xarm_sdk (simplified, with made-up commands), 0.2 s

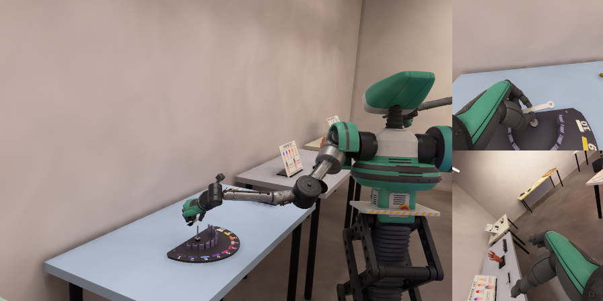R 478 -175 474, 85 40 -34, 38 -92 -12, 96, tips 15 -12 123, 21 106 124, 4 106 125, -13 107 122, -28 104 102. L -66 772 110, 55 -12 -83, -31 -95 -6, 1, tips 15 -35 124, 16 -57 125, 6 -44 70, -10 -41 62, -21 -40 56. Base. Camera -1498 677 677, 98 0 -20, 0 -100 4
right.set_servo_cartesian([477.6, -174.8, 473.8, -160.5, -68.8, 4.2])
right.set_gripper_position(850)
right.move_thumb(15.0, -12.0, 123.1)
right.move_index(21.1, 105.6, 124.2)
right.move_middle(4.0, 106.3, 125.3)
right.move_ring(-12.5, 106.7, 121.6)
right.move_little(-28.1, 104.4, 102.2)
left.set_servo_cartesian([-66.1, 772.4, 109.9, -175.7, -33.8, -20.5])
left.set_gripper_position(7)
left.move_thumb(15.0, -34.7, 124.4)
left.move_index(16.4, -57.1, 125.5)
left.move_middle(6.4, -43.8, 70.0)
left.move_ring(-9.8, -40.7, 61.9)
left.move_little(-21.4, -40.2, 56.3)
base.move(0.0, 0.0, 0.0)

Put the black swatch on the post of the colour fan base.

right.set_servo_cartesian([477.8, -174.9, 473.7, -160.6, -68.9, 4.2])
left.set_servo_cartesian([-95.6, 789.8, 103.5, -175.7, -33.3, -19.9])
left.set_gripper_position(0)
left.move_thumb(15.3, -38.8, 123.4)
left.move_index(16.9, -53.1, 124.3)
left.move_middle(6.3, -43.7, 69.8)
left.move_ring(-9.9, -40.8, 61.7)
left.move_little(-21.1, -40.2, 56.4)
